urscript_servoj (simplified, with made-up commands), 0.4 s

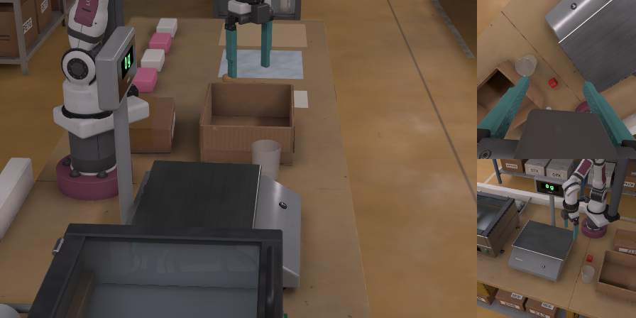R joints -35 8 93 -28 93 7, 291 203 1172, 0 0 -100, 0 -100 0, 80. Camera 1400 -836 1726, -66 60 -45, 67 74 1
servoj([-0.6081, 0.1476, 1.6270, -0.4868, 1.6313, 0.1182])
rq_move(0)

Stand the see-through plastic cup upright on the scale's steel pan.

servoj([-0.7104, 0.2058, 1.7464, -0.3990, 1.4043, 0.3091])
